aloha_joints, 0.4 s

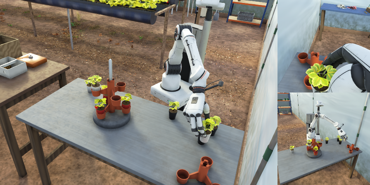R joints -51 18 93 -27 31 59, 516 578 177, -7 46 -89, 99 12 -1, 49, tips 21 31 177, 34 102 178, 9 101 178, -15 61 79, -31 60 72. Torso joints 336. Base. Camera 1424 971 967, -61 -59 -53, -72 70 4
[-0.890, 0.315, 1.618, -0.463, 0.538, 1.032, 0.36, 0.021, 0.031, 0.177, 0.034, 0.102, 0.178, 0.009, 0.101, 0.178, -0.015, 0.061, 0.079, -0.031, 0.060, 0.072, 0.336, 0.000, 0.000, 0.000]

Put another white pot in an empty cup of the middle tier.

[-0.882, 0.248, 1.635, -0.813, 0.760, 1.419, 0.25, 0.022, 0.040, 0.175, 0.033, 0.096, 0.177, 0.009, 0.098, 0.177, -0.015, 0.061, 0.079, -0.031, 0.060, 0.072, 0.336, 0.000, 0.000, 0.000]
